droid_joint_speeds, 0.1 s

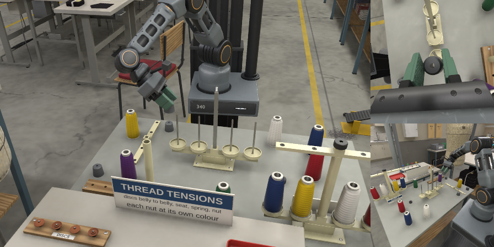R joints 32 30 90 40 85 52, 496 -127 1014, 7 71 -70, 99 -10 0, 33. Torso joints 462. Camera 1496 58 1566, -84 -11 -53, -12 99 -2

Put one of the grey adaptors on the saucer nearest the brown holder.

[-0.11, -0.08, 0.12, 0.05, -0.10, 0.04, 0.68, 0.000]
